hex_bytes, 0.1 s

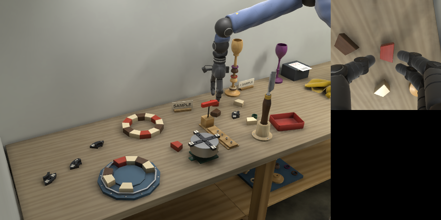R 261 834 1628, 0 100 -1, -3 1 100, 44, tips 0 -34 177, 15 32 178, -15 32 178. Base. Camera 1717, 0 49 87, 100 0 0

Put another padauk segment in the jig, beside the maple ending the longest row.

80D7FC800800800800B72800800800800800800800800800800800800
